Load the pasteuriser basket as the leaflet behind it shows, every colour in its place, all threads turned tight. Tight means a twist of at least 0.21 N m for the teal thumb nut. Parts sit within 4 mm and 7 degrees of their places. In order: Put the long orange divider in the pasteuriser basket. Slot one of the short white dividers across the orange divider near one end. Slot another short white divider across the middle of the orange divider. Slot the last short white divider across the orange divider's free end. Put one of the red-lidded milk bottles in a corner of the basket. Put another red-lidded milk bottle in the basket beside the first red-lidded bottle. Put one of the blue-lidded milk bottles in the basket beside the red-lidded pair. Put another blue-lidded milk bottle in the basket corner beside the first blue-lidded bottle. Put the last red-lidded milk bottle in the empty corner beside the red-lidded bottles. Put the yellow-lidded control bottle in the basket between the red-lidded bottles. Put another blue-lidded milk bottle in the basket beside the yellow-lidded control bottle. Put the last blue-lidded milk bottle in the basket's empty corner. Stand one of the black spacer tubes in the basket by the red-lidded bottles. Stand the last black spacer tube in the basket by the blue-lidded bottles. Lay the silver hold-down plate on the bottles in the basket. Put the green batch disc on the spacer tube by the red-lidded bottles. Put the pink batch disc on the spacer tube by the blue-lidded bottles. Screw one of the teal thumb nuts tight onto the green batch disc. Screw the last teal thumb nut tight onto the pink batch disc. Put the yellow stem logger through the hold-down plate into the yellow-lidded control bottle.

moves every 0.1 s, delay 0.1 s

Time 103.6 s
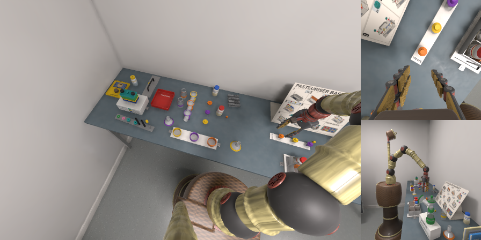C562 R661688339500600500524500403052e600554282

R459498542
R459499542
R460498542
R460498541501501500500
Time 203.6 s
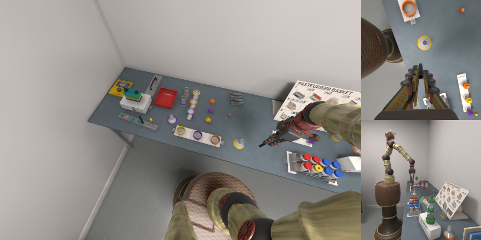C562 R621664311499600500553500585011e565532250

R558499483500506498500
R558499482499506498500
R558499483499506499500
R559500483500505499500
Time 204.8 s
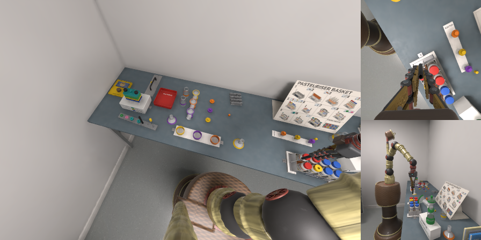C562 R675669296499600500567500574011e596542258

hold
hold
hold
R498498500
R497498500
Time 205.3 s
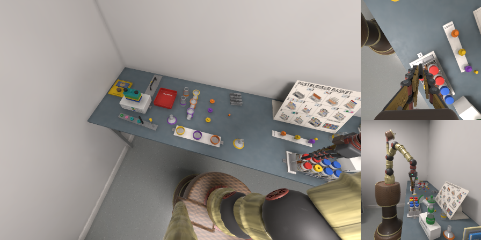C562 R676669296500600500567500574011e596542258

hold
hold
hold
R503499499
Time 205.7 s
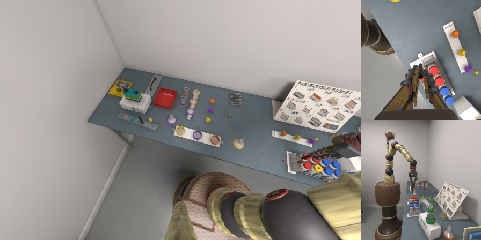C562 R675669296500600500567500574011e596542258

R508499499500501500500
R510499499
R510499499
R505499499500500499500
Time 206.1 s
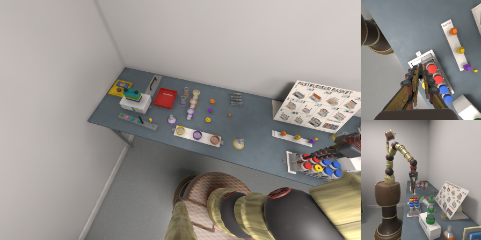C562 R679670296500600500568500574011e598543259

hold
hold
hold
hold
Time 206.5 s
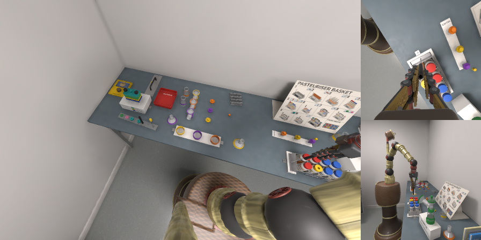C562 R680670296500600500568500574011e599544259

hold
R499499499
R499500499
R499501499
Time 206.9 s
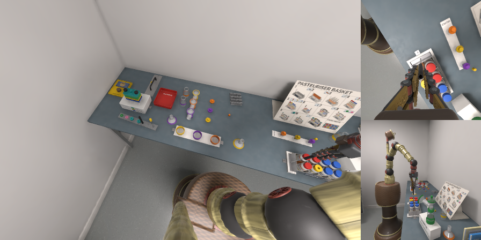C562 R680670296500600500568500574011e599544259

R499503499
R499504499
R498504499
R498504499
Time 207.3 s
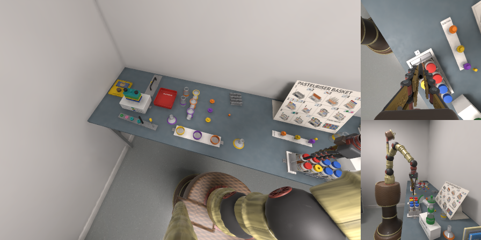C562 R680672296500600500568500574011e600544259

R498504499
R499504499
R499504500
R499503500
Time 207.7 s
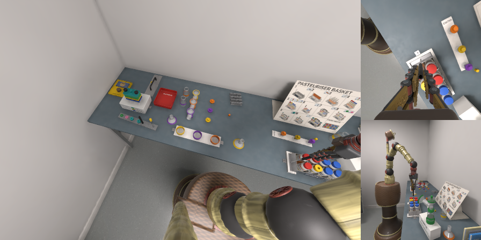C562 R680674296500600500568500574011e601545259

hold
hold
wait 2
R499508499
R499518499
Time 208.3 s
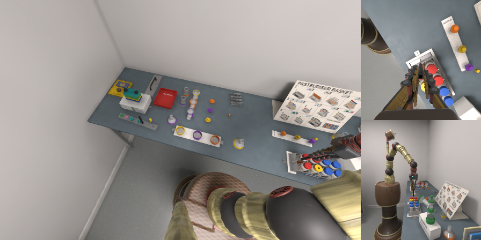C562 R680675296500600500568500574011e601546260

R498525499
R499525500
R498526499
R498525499
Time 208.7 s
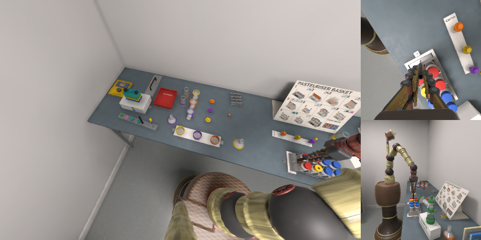C562 R680685296500600500568500574011e605549262

R498525499
R498524499
R499519499
R499512499
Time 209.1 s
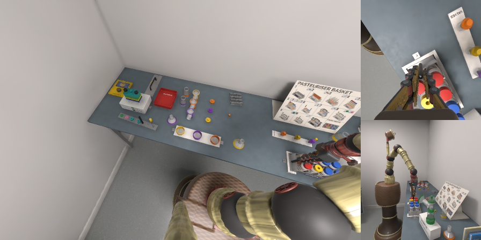C562 R680696296500600500568500574011e610554264

R499504500
hold
hold
R499499499
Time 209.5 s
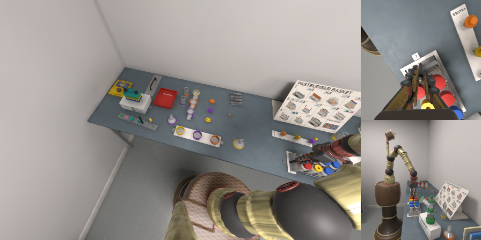C562 R680699296500600500568500574011e611556265

R499499499500500500508
hold
hold
hold
hold
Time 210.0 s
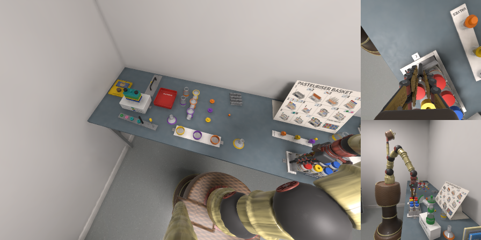C562 R680699296500600500568500574018e611556265

hold
hold
hold
hold
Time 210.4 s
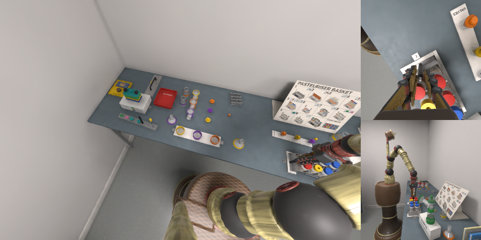C562 R680699296500600500568500574019e611556265

hold
R499496499
R499486499
R497473500
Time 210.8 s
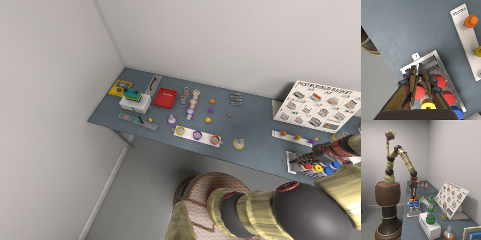C562 R680699296500600500568500574019e611556264

R489461502
R478459505500500500507
R462471510
R449487513500500501500
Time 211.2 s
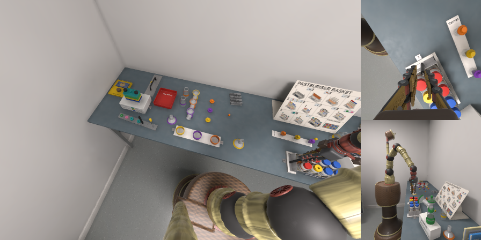C562 R674685297501600500568499573019e603549262

R443498515
R443498515
R443498515
R442498514
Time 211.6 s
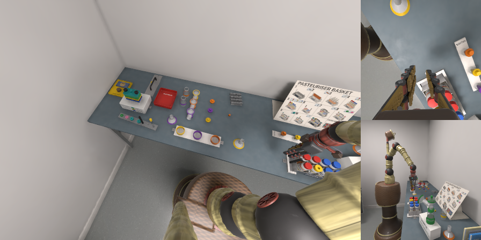C562 R652683303501600500568500573026e590542261

R442499515
R442499515
R443499516
R443498515
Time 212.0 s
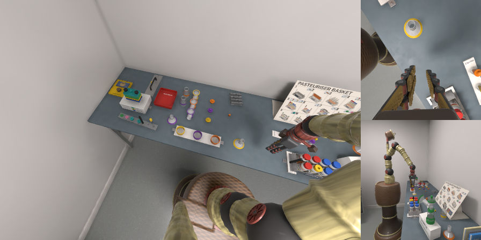C562 R630683310501600500568499573026e577538260

R443498515501501501500
R443498515
R443499515
R443499515
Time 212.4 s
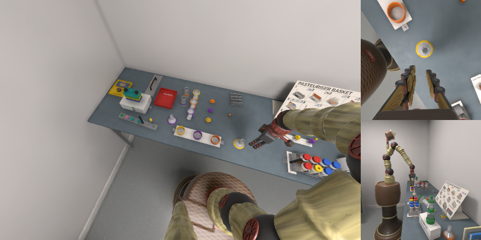C562 R607683316501600500569499573026e567536258

R443499515
R443498516
R443498515
R444498515
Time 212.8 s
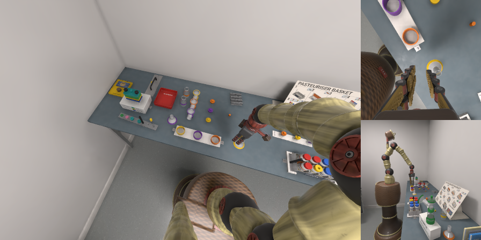C562 R584682323502600500569499573026e560535257

R444499515
R444499516500501502500
R443498516
R444498516
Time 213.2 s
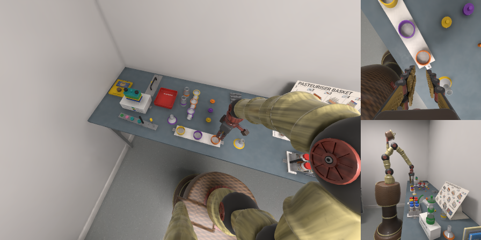C562 R561682329502600500569499572026e555535259

R444498515
R444498515
R443498515
R443499516
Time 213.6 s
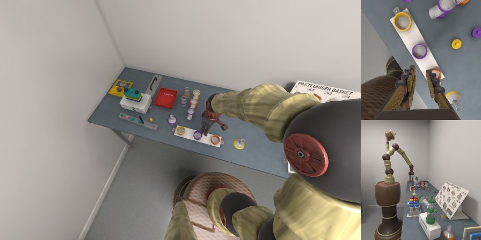C562 R535682336501600500569499572026e547536265

R444499516
R444498516
R444498515
R443498515
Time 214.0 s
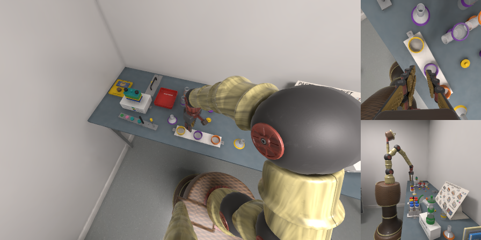C562 R515682342501600500569499572026e541538270

R443498515
R443498516501501501500
R443498516
R443498516
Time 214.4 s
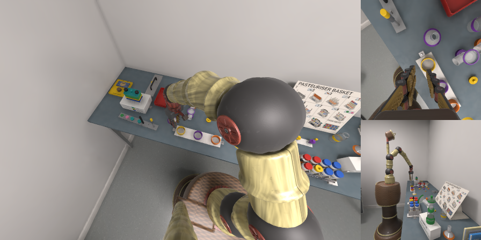C562 R492681348501600500570499572026e531542277

R444499515
R444499515
R444498515
R443498515
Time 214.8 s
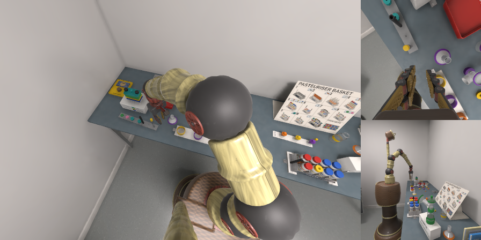C562 R469681354501600500570499572026e519548284

R443498516
R445500515
R451503513
R459508510
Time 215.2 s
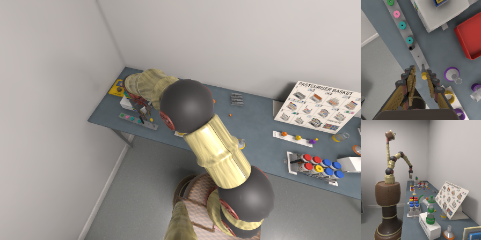C562 R447682361501600500570499572026e507556291

R475512506500501501500
R489514503
R499510500
hold
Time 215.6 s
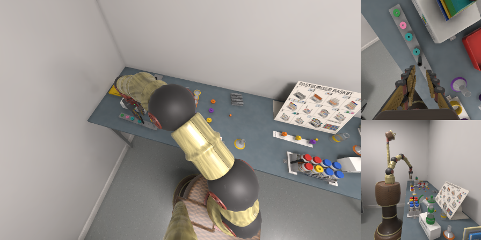C562 R438687363501600500570500571026e500564295

hold
hold
hold
hold
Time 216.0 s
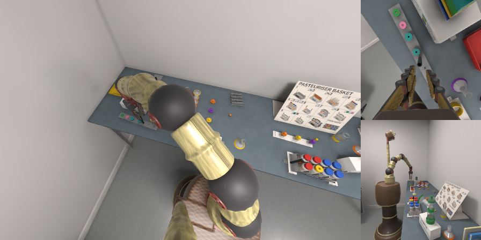C562 R437688363500600500570500571026e499565295

R502498499
hold
R502498498
hold
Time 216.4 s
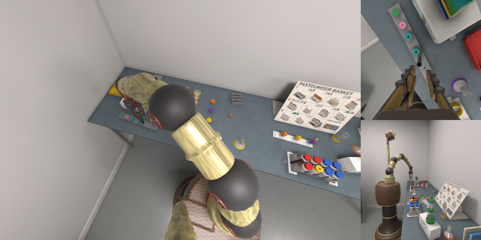C562 R438688363500600500570500571026e499564295

hold
hold
R495503503
R490509506
R490515506
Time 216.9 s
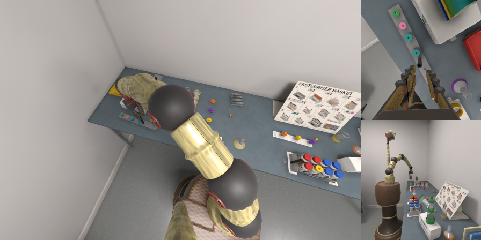C562 R435689365500600500570500571026e497567297

R494517503500500501483
R498516500
R501512498
R501507498
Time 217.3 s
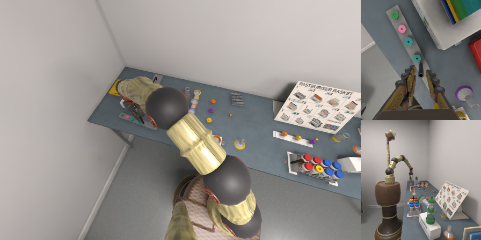C562 R434696365500600499570500571024e496571299

hold
hold
hold
hold
R501498499501500500497
